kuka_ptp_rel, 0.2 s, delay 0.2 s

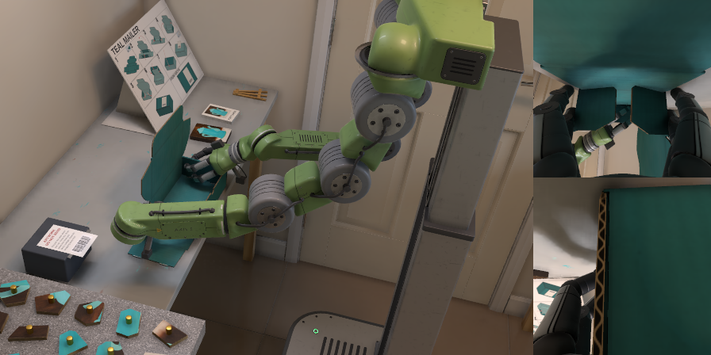R joints -23 -16 18 93 -14 -55 -40, 563 -89 34, 81 -3 -58, 4 100 0, 4, tips 18 -12 144, 18 8 143, -18 9 143, -18 -12 144. L joints 15 17 26 39 92 -123 -155, 539 125 27, -5 -79 -61, 100 -6 0, 126, tips 18 76 145, 18 -76 145, -18 -76 145, -18 74 146. Torso joints 732. Base. Camera 62 1290 1135, 16 -78 -61, -96 -26 7

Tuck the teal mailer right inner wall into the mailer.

R: PTP_REL {A1 0.19, A2 0.31, A3 -0.46, A4 -0.96, A5 -0.78, A6 1.19, A7 0.31}
R: GRIP(0.0)
L: PTP_REL {A1 -0.07, A2 0.11, A3 -0.06, A4 -0.06, A5 -0.07, A6 0.08, A7 0.01}
